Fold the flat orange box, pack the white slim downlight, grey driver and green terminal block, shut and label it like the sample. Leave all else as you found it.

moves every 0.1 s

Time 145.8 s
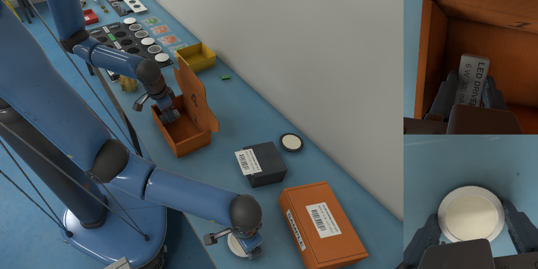C550 R530691312512599507549500413087e448618332 L471684424518598511548501412036e392622459

L500523501499499500512
L499509501
L499502501
hold
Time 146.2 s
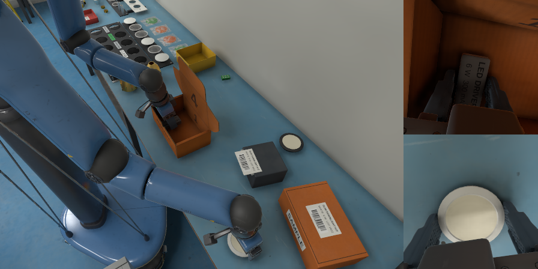C550 R530691312512599507549500413087e448618332 L471690424518598510549500413048e392622459

hold
hold
R500478499 L498474500
R498459502 L496449501500500500512
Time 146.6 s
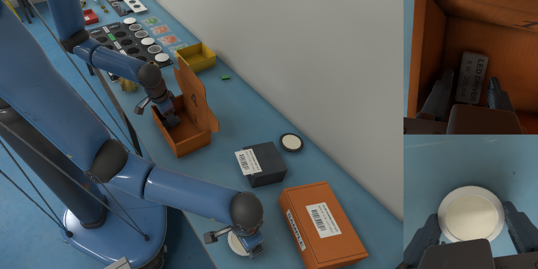C550 R530685312512599507549500413087e448618332 L471683424518598510549500413048e392622459

R491460516 L493441507500499500500
R483470533 L490445516501497500500
R477481544 L484455530501491500500
R475489549 L479466542502486499500
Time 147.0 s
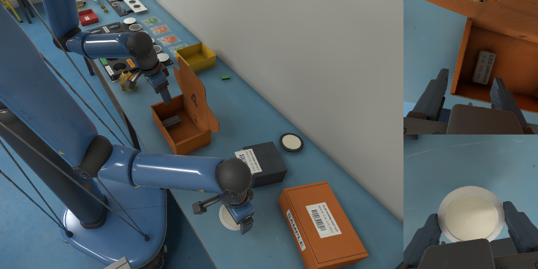C550 R522673327512599506549500413087e439621337 L465661434518598512557500418060e386620461

R475494551 L477474550503482499500
R475495551 L477480553503479500500
R474496551 L480486554503476499500
R474497551 L486492555504473499500
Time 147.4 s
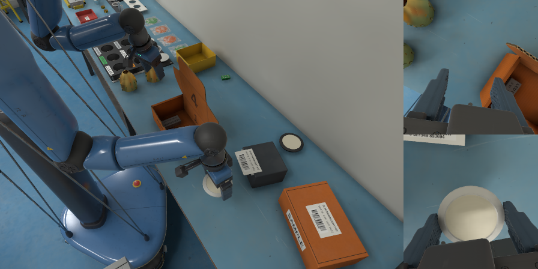C550 R511671350512599506549499413087e426623342 L456653457514597521580501441060e372616456

R475497551 L501498555504472499500
R476497551 L519503554504472499500
R476498552 L534507548503474499500
R476499553 L545510540503477499500
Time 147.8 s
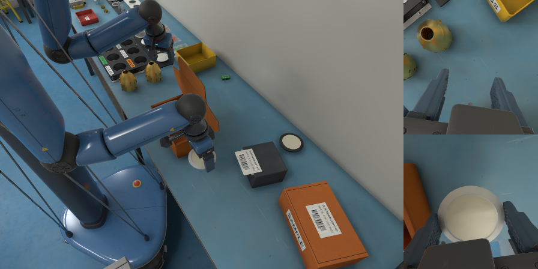C550 R500670372512599506548499413087e419624342 L466655478505596528597502477060e385621444

R476498553 L550513533503480500500
R475498552 L552515527503482500500
R475498552 L553517523502484499500
R477500551 L554519519502486498500
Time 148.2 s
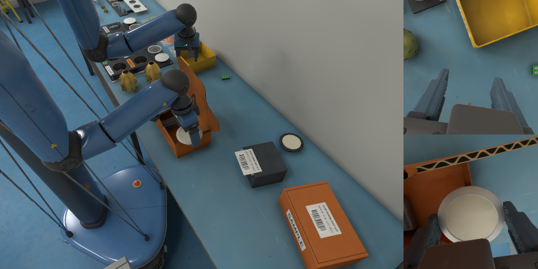C550 R489669395512599506549499413087e419624343 L489663490497595532600502503060e412624450

R481508546 L554521515502488499500
R486519538 L555522511501490499500
R493537523 L557523507501492499500
R499548510 L556522504501493499500
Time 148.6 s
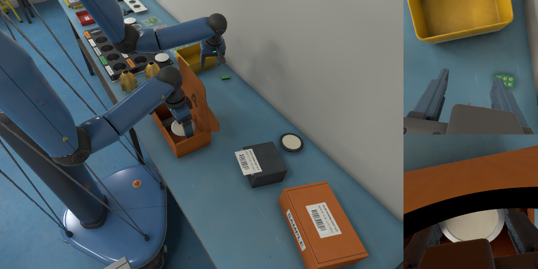C550 R485681408512599506549499413087e422624346 L513673494493594533598502518060e437619456

R501538503 L552520500501495499500
R501522500501500500507 L545517498501497498500
R500510500 L526510498500498499500
R499503500 L508503499
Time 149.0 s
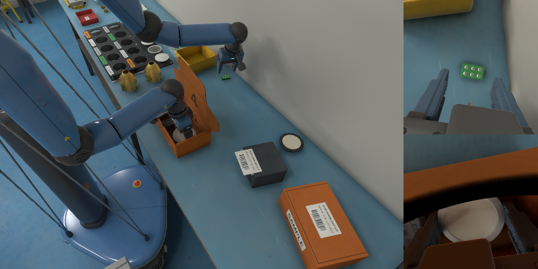C550 R485690409512599507548500413087e423624347 L529679494491594533597501523060e456610459

L501500500500500499500
L500499500
hold
hold
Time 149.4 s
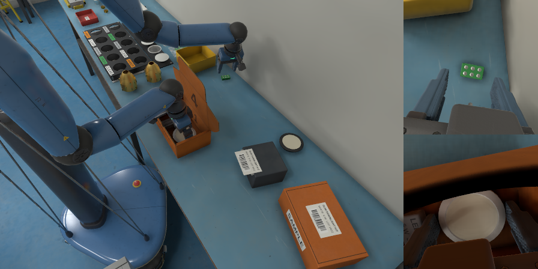C550 R485690409512599507549500413094e423624347 L528679494492594533597500523060e456610459

hold
L499513504500496500500
L498525508500492500500
L499527506500494500500
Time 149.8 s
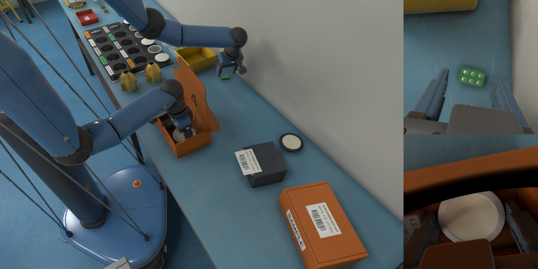C550 R485690409512599507549500413094e423624347 L528686496489594533596500530060e459608460

L500522502
L500512500
hold
hold
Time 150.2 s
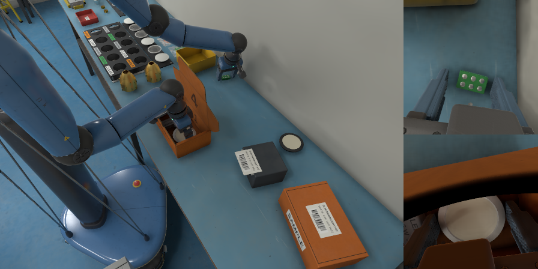C550 R485690409512599507549500413094e423624347 L528691496489594533595500530060e462605461

L499500500500500500497
hold
L500500500
L500499500500500500497
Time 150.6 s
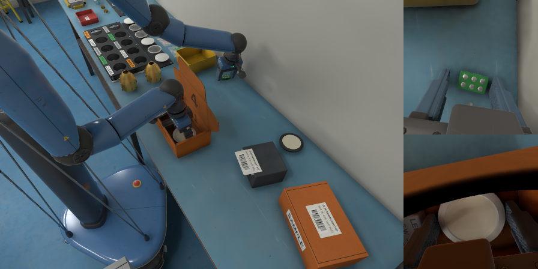C550 R485690409512599507549500413094e423624347 L528691496489594533595500530054e462605461

hold
L500500500500500500497
hold
L500499500500500499497
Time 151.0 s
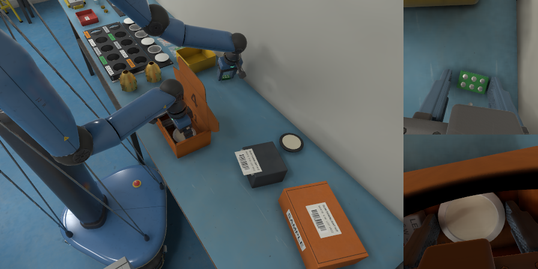C550 R485690409512599507549500413094e423624347 L528691496489594533595500530048e462605461

hold
L500500500500500500497
hold
L500500499500500500497
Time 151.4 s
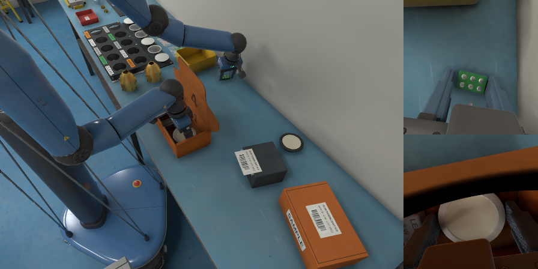C550 R485690409512599507549500413094e423624347 L528691496490594533595500530042e462606461

hold
L500499500500500500497
hold
L500500500500500500497
L499500500
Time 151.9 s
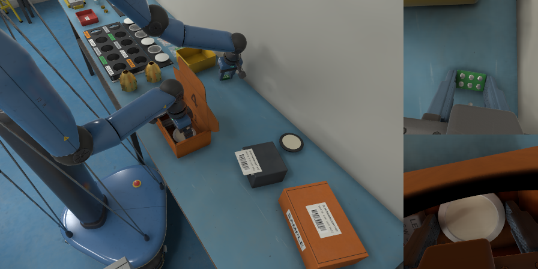C550 R485690409512599507549500413094e423624347 L528691496490594533595500530039e462606461

L500499500500500500497
L500500500500500500497
L500500500500500500497
hold
L500500500500500500497
hold
R500495500 L500496500
R500473500 L500477499
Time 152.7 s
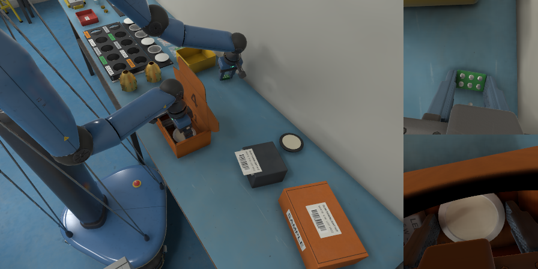C550 R485689409512599507549500413094e423624347 L528690496490594533595500530039e462606461

R499451498500500499497 L499458497
R500448493 L488454495500502500500
R503454487501500498500 L475459494500504500500
R511463475502500496500 L462467493500506501500
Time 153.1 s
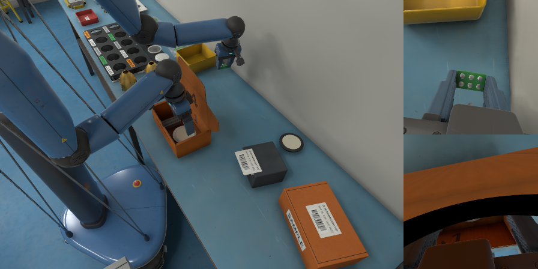C550 R486669406514599508549500413093e422624345 L523672494491594533596499527039e450613458

R520475459504500493497 L452473492500508501500
R525486448505500490497 L445479490500509501500
R527491445505500489500 L442482488500510501500
R528494444505499489497 L441485487501511501500
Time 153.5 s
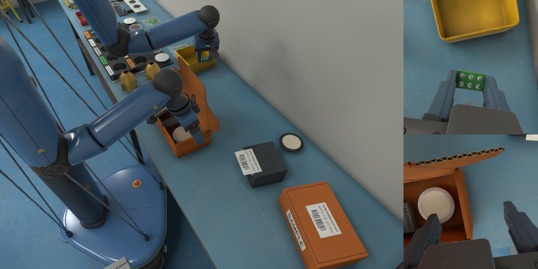C550 R496661385526595515549501413088e412624339 L501662490496594533599500514039e427622453

R528497445505499489500 L441488487501512501500
R521499459504500492497 L442489485500513501500
R509500482 L443490484500514501500
R502500496500501499497 L445491479500517501500
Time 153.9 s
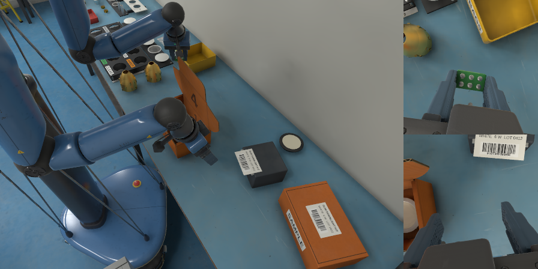C550 R504660369536591522550501413082e406623339 L476657483502594534600500494039e399623447

R501500500499501499500 L448491471500520501500
R500500500499500499497 L456492462500522500500
L467494455500525500500
R500500500500500500497 L485497452500527501500
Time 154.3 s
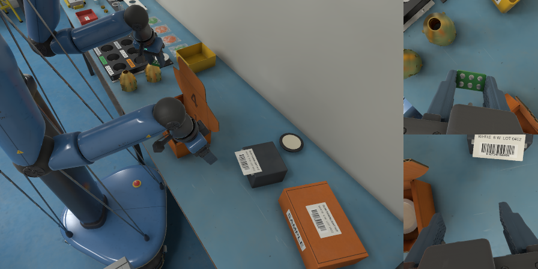C550 R504660369537591521550500413076e406623339 L456653467514594532592500461039e370615450

L508502452499528501500
R501500500500500500497 L527508454499527500500
L539513457499524500500
R501500500500500500497 L543517459499521501500
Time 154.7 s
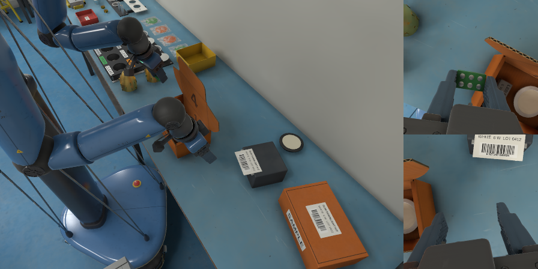C550 R504660369537590521549499413070e406623339 L465656447525594524569500428039e377617462

L543521461500518500500
R500500499500500500497 L539529466500515500500
L532539474499511500500
R499500500500500500497 L523548484499506500500
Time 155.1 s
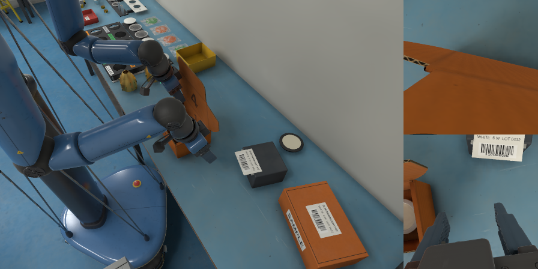C550 R504660368537591521549499413064e406623339 L481669433529594518551501414039e393622457

L513556493
R500499501500500500497 L505549498
L501532499499500499500
R500500500500500500497 L500516500499500499513
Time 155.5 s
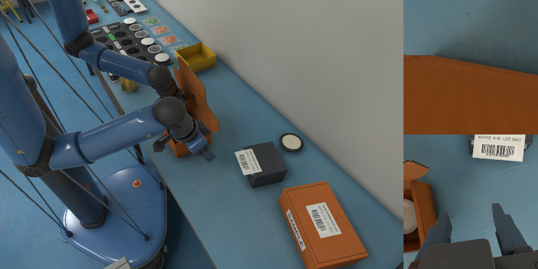C550 R504660369537591521549499413058e406623339 L485689431529594517550500413039e396623455

hold
R500500500500500500497
L500500500
R500500500500500500497
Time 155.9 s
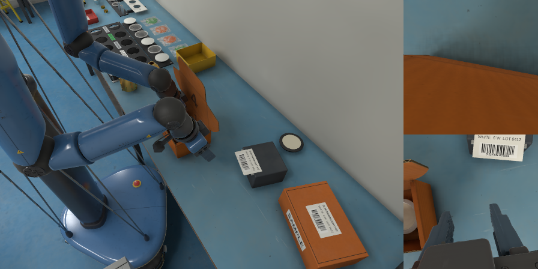C550 R504660369537591521549499413052e406623339 L485690431530594517550500413052e396623455

hold
R500499500500500500497
hold
R500500500500500500497
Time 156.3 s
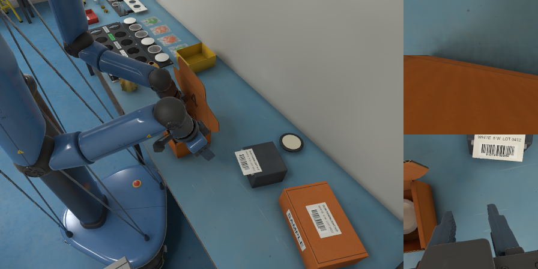C550 R504660369537591521549499413046e406623339 L485690431530594517550500413052e396623455

hold
R500500500500500500497
L499490499
L498473499
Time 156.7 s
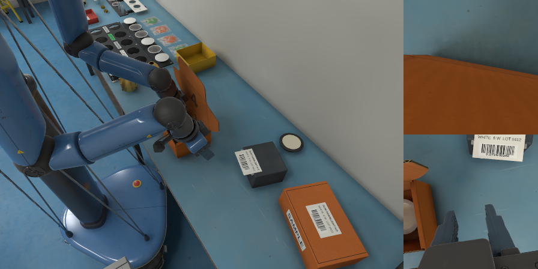C550 R504660369537591521549499413040e406623339 L485688431530594517550500413052e396623455

L496460499500501500508
L493454500
L487455507500504498500
L481461517499508496500
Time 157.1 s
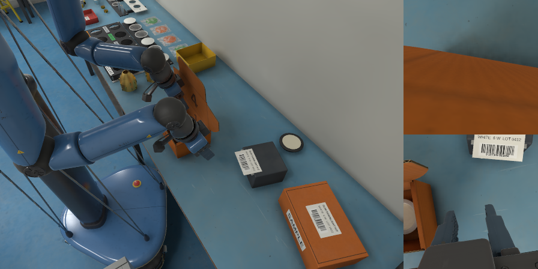C550 R504660369537591521549500413040e406623339 L481669432532594515547499412052e391622458

R499499500 L475469527499512495500
L471476533499514494500
L477484527499512495500
L489493512
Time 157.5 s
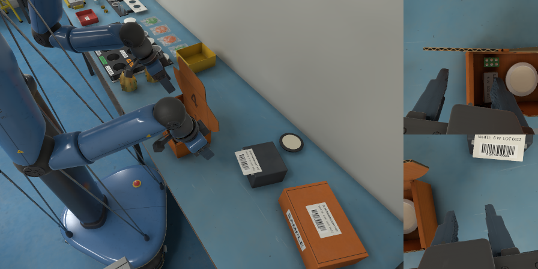C550 R504660369537591521549499413040e406623339 L470658444541591507529494405060e370615459

hold
L501500500500500500500
hold
hold
